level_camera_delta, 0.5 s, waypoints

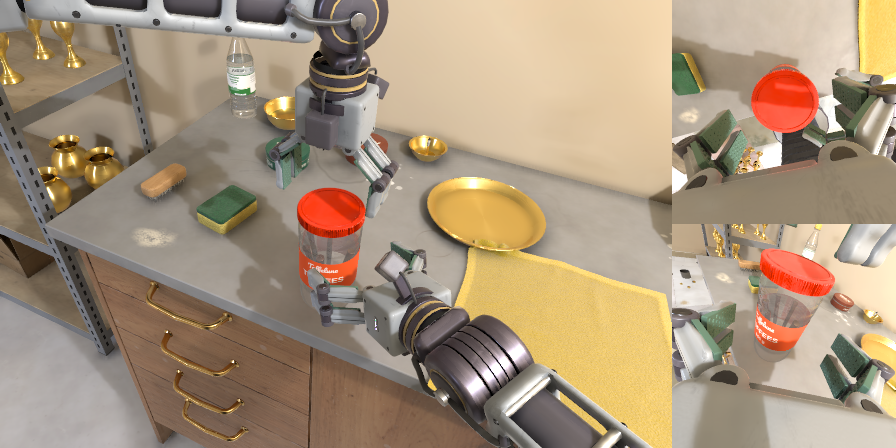R 49 455 437, -44 34 83, 88 0 47, 112. L 13 371 497, 0 100 1, 91 0 -42, 112. Camera 1480, 3 65 76, 100 -5 0

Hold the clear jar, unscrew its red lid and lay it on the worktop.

R471528550501518500500 L499526499
